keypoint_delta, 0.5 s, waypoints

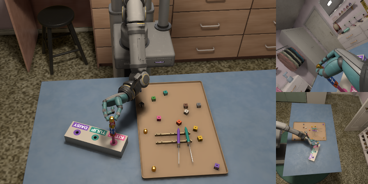R -85 837 702, 7 3 -100, -100 0 -7, 5, tips 11 28 104, 13 54 106, 5 38 52. Base. Camera 1852, 0 71 70, 100 0 0

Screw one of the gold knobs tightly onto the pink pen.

R462501492575499527567499507t502495500i500502499m500499507 B500500500
